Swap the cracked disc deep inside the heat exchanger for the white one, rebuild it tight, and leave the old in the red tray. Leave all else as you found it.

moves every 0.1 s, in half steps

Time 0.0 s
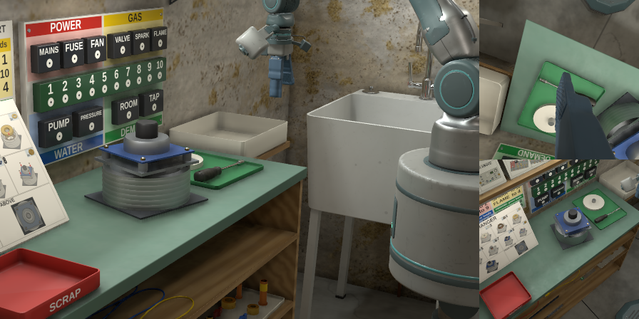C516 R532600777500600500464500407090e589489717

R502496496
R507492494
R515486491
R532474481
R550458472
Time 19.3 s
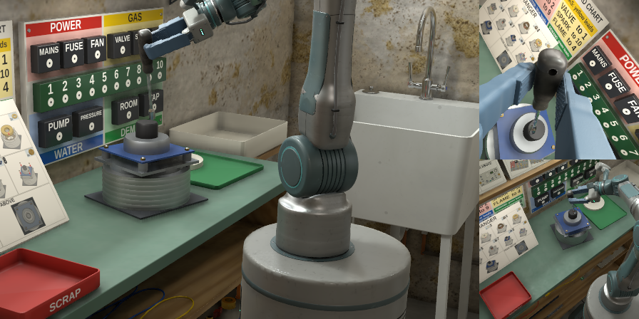C516 R449559699410542489475470592032e550503627

R425510506487512518500
R430528506488512517500
R441552505492510514500
R456566505493508510500
R477558503
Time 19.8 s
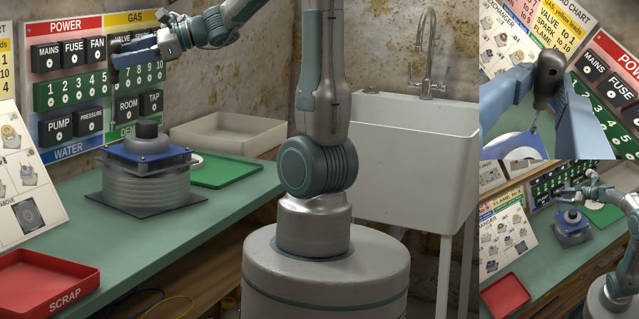C516 R432567701404529494487475596032e543503637

R491540500497502501500
R500520496
R502506496
hold
hold
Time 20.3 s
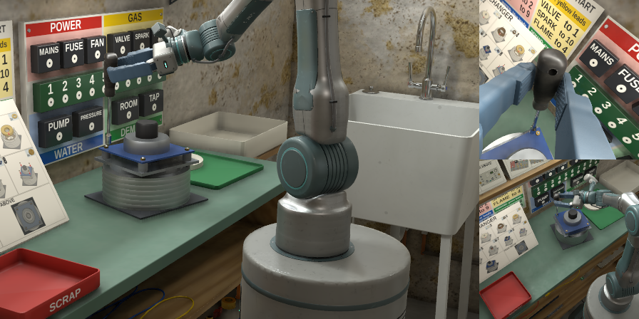C516 R431573701404528495488476596032e541503641

R496502505501510503500
R489508510501518503500
R490508513
R494504513500506500500
R500502511
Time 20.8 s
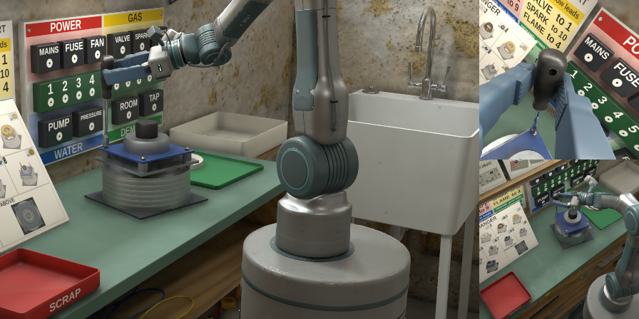C516 R429575704404528503496476597032e540503641

R500502504
R502504501
R502504501
R501502503
R499500506
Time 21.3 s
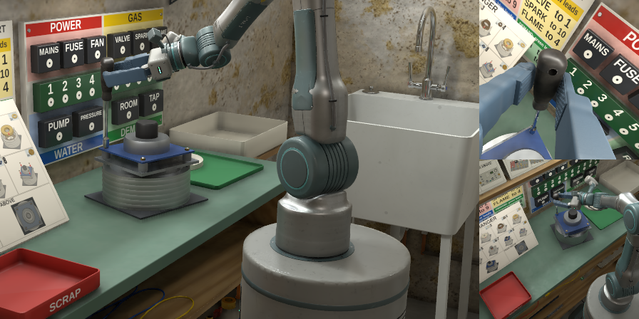C516 R429576705404527503496476597032e539504642

R498500510
R496500514
R495498517498500499500
R495496522495500498500
R494496528489502495500
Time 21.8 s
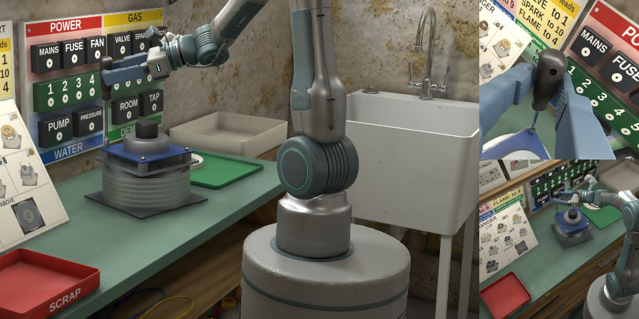C516 R428576708404529501495481598032e537504646

R494496532485502494500
R494498532484502493500
R496498529483500495500
R496500520487498494500
R496500509491492496500
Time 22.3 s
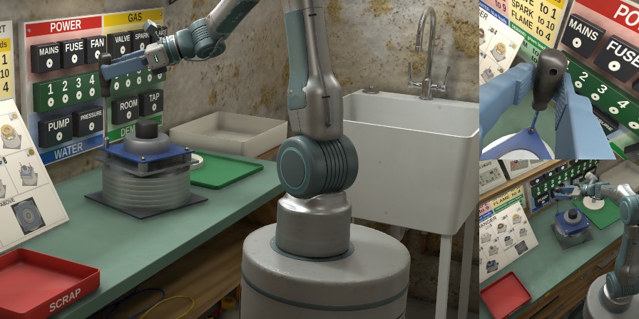C516 R426577716406533495494497600032e533506652

R498500499497482497500
R499500493498474499500
R499500493498470499500
R499500493500468500500
R497500492500468500500
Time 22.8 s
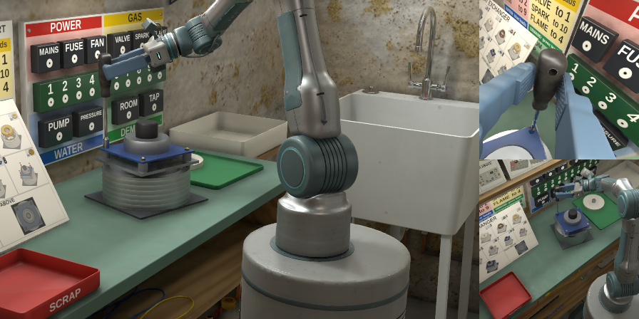C516 R425577716410534475473499596032e528509662

R497500492500470500500
R497502492500470500500
R499502493500472500500
R501502494500486500500
R502502496500502500500
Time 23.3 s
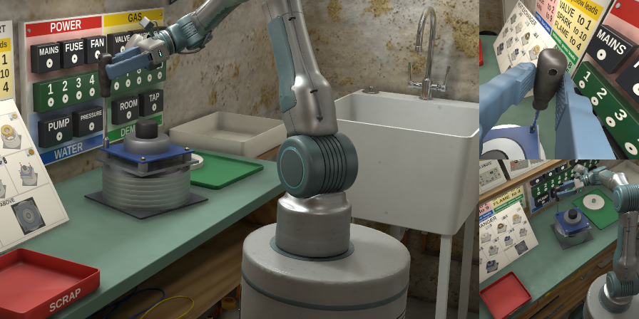C516 R424577715418534454451500587032e523514672

hold
R500502496500504500500
hold
hold
R500494496
R501486494
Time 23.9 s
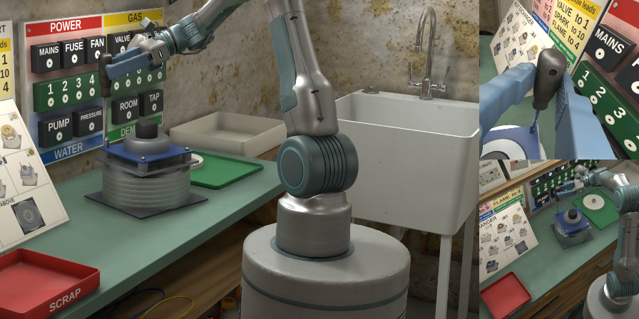C516 R424577715417534457454499589032e523514670

R507478490
R512478483
R518486479
R518492479
R514496484
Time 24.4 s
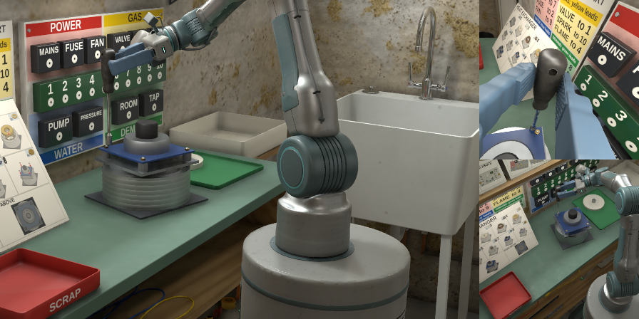C516 R426574712416534457454499589032e526511666

hold
hold
hold
R505498493499502497500
R509498489497506497500
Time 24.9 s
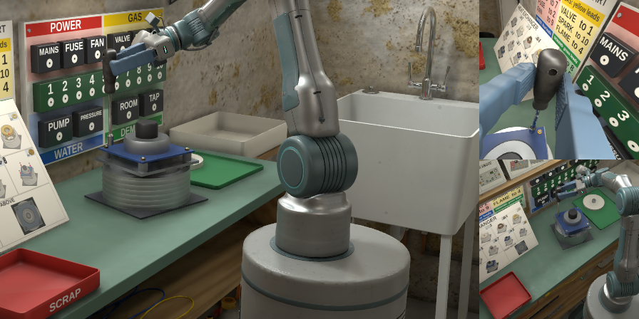C516 R428574711416535457455500589032e527511666

R519498482496512494500
R524498480492518492500
R530498481491520491500
R533500484489520491500
R537502490488520492500
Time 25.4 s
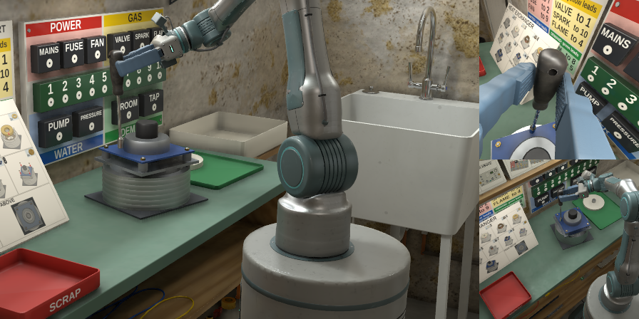C516 R433574708413537466467507594032e533507656

R541504496488520492500
R546504501487520494500
R547504503486520496500
R540502504488516497500
R530502502492512499500
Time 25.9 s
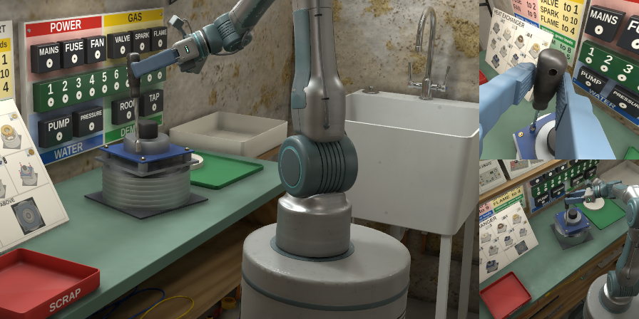C516 R444576708410538478486521597032e539505648

R515500500496506498500
hold
hold
R503498488500506500500
R507498479501512498500
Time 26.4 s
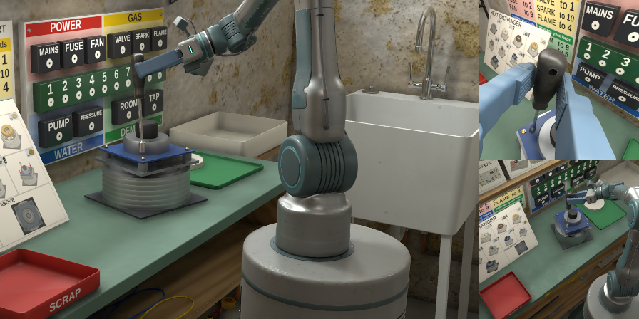C516 R446576708410538481490523597032e540504646

R507498475501512498500
R507500479
R505504489
R503504493
R502504495
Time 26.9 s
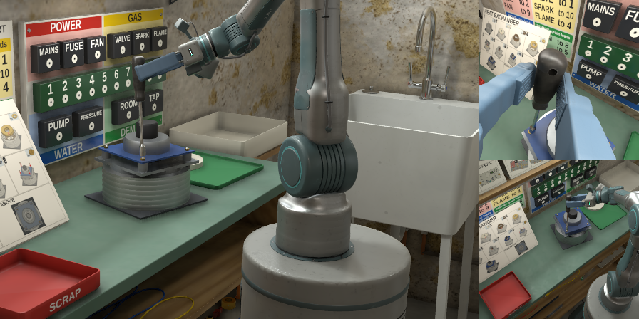C516 R447577704409539486495522597032e543503641

R502504495
R503502493
R505500489
R505498485
R505498483
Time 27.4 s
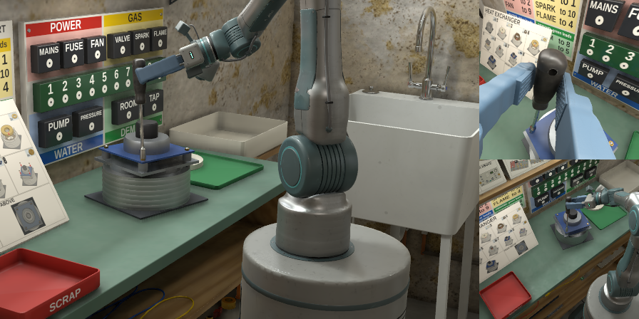C516 R448578703409539487495521598032e543503640

R505496478502498501500
R508496473504498502500
R510494467507500503500
R510492463514500504500
R510492463515498505500
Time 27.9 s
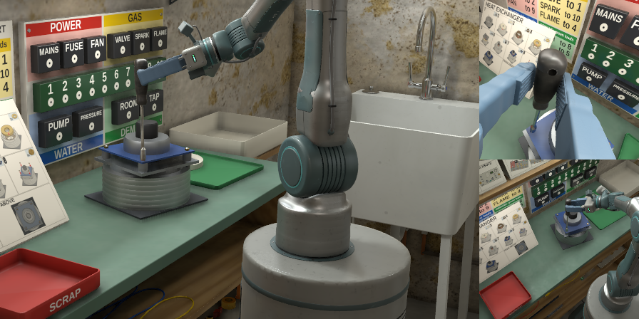C516 R449577699408538490495512599032e547503632

R508492466517498505500
R506496476513494506500
R503498484509490504500
R499500493503480503500
R497498497501472503500
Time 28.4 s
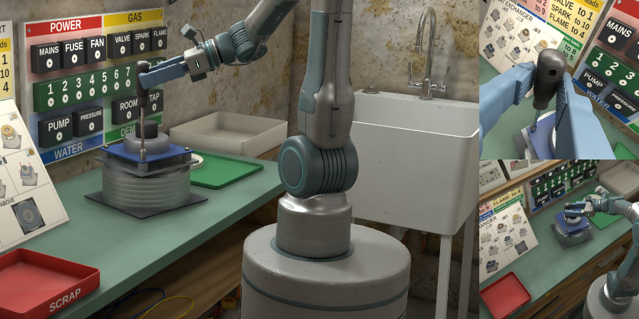C516 R450577692407536488487499599032e548503630

R497498497499468502500
R498500495499470502500
R498500495501470503500
R499500493501470503500
R496500494501468503500
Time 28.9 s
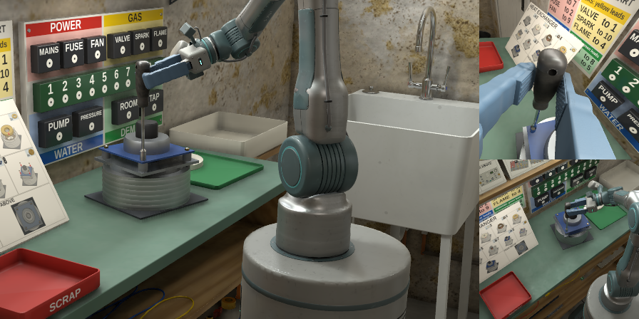C516 R450577692414535463461500592032e541504644

R497500492501472503500
R498500495502486501500
R500500496502502501500
R502500496502508501500
hold
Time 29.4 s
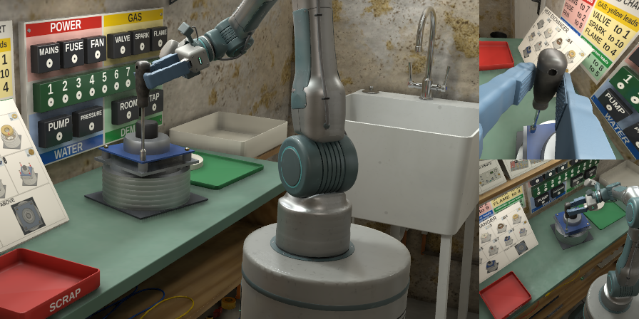C516 R449577691418535454451500587032e539505649

hold
R499492497
R501482498
R509478504500504500500
R521482516498508499500
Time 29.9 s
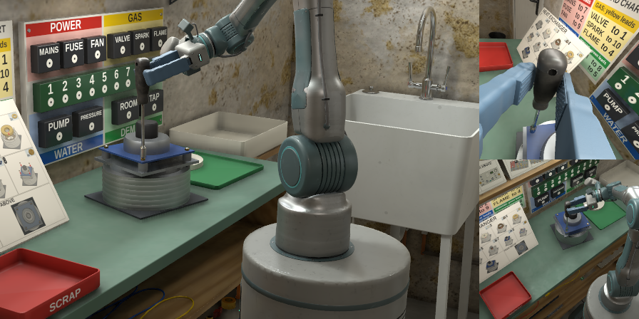C516 R449575692418535455452500588032e540504647

R539490535495514496500
R553496552492518492500
R560500568489522491500
R557502578489522491500
R547504591486524492500
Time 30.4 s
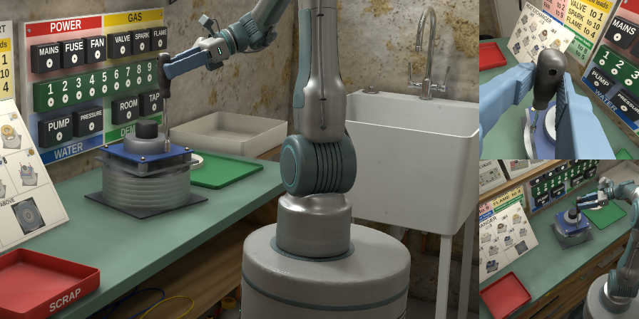C516 R462574706414538467467509594032e542504649

R539504598486524492500
R531506603485524494500
R523504600486522496500
R516504577489516500500
R510502551494512499500
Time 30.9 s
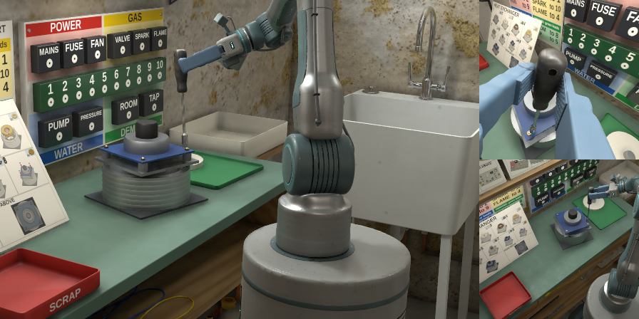C516 R469576731410538478485522596032e542508662

R506498522
hold
hold
hold
hold
R499500487500502500500
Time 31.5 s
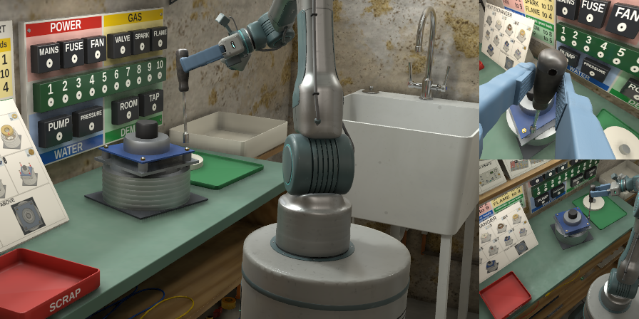C516 R469576734410538480488523597032e542508664

R498502475
R501502472501502498500
R504500480
R506502487
R504504491
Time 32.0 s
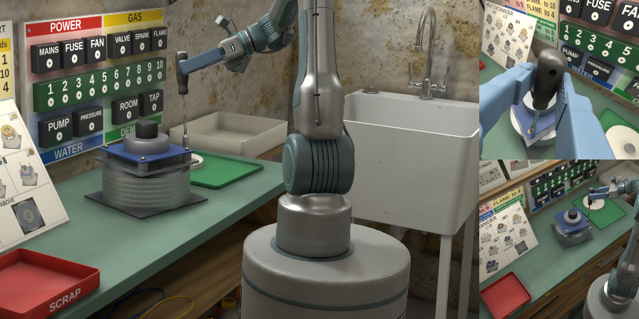C516 R470577729410539481490523597032e543507659

R502504495
R502504495
R501504492
R504504486
R504504482
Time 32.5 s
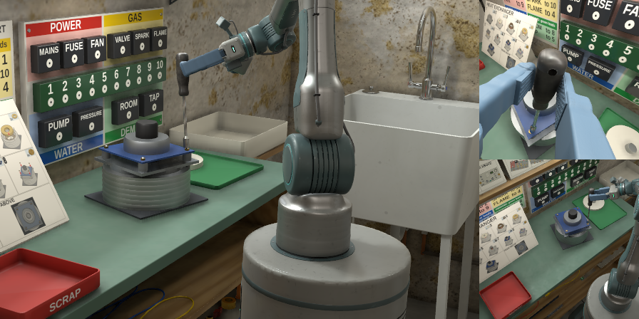C516 R470578729410539482490522597032e543507659

R505506478
R506506476498498499500
R507496475504500502500
R510492467509500504500
R511492461513500506500
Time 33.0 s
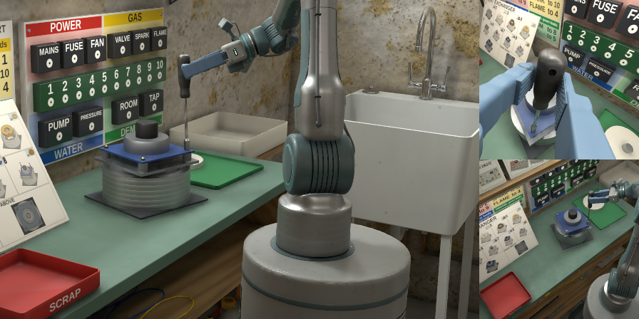C516 R471578724409539485490514598032e544505653

R513492462515498506500
R510494467515498506500
R506496476511494505500
R505498485507490503500
R501500492503480503500
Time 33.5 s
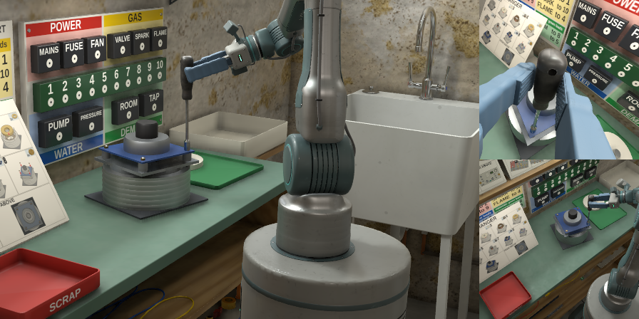C516 R473577718408536488487501599032e545504647

R498502495501472503500
R495502496500468500500
R496502494502470501500
R497502492502470501500
R497502492504470502500
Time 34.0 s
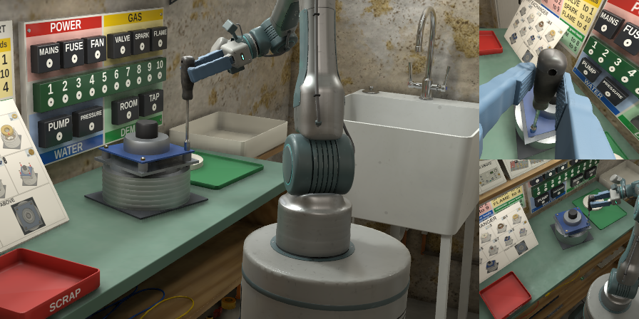C516 R473577717413536466464501593032e543507660

R497502492502468501500
R497502492501472503500
R498502495501486503500
R500502496502502501500
hold
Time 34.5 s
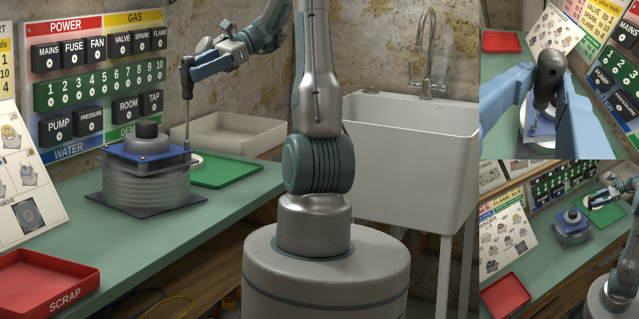C516 R472577717421535450447500585032e540509667

R500502496502504501500
hold
hold
R499502497
R499498497
R499488497
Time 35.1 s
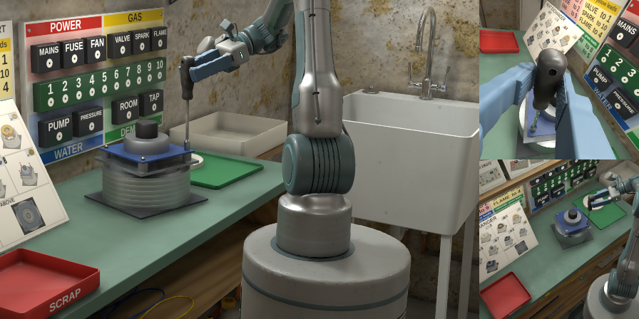C516 R472577717420536452448500586032e541509666

R495482502502502501500
R488478512500506500500
R473486532497512497500
R456492555494518493500
R443498573491524491500
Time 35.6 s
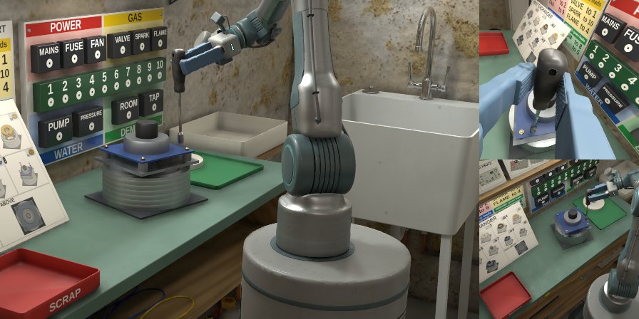C516 R465574725417537458456504590032e539510668

R442500581489526491500
R441500583488526492500
R440502587487528494500
R439502589486528496500
R443504589486526496500
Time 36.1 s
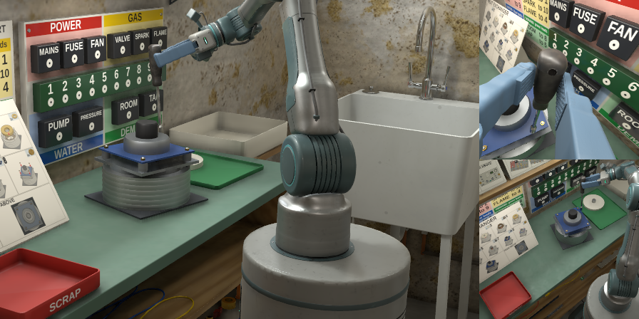C516 R450575747412539472477518596032e533516679

R454502574487522499500
R468502552491516500500
R484498526496510500500
R496496509
hold
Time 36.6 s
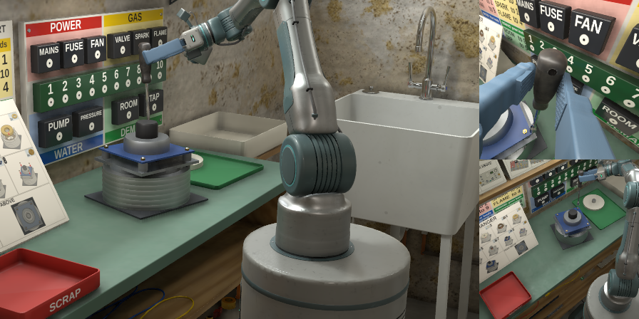C516 R444576757410538478487523596032e530520686

hold
hold
R502500490500504500500
R504500480501506498500
R506500476501506498500
R507500479
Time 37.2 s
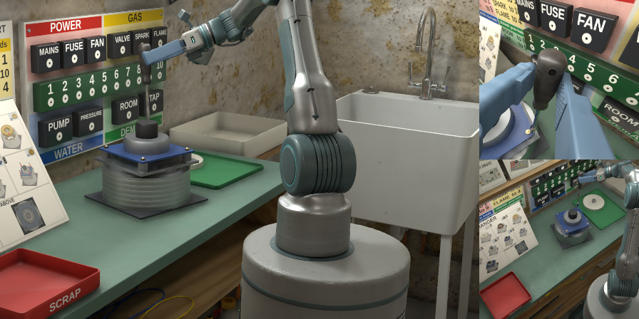C516 R444576754410539481490523597032e531518682

R506504487
R503504493
R502504495
R502504495
R502502490
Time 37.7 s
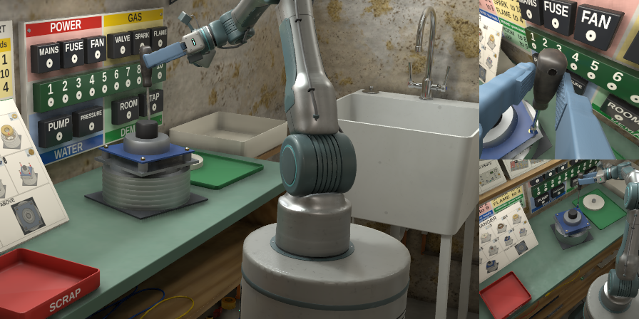C516 R445578753410539482490523597032e531517681

R503504488
R503504484
R505500483
R508500477502498501500
R510494474505498502500
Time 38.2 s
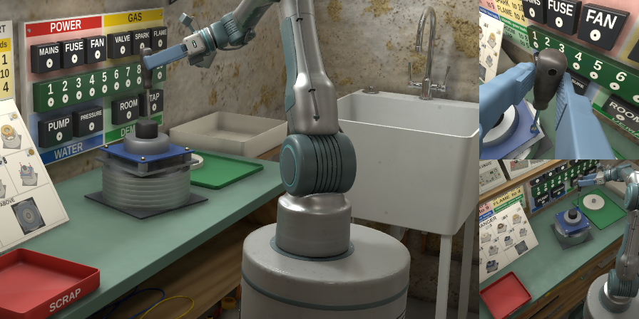C516 R446578750409539483490520597032e532516679

R510492467510498502500
R510490463514500504500
R512490464517500505500
R510492467516498507500
R506494476513494506500
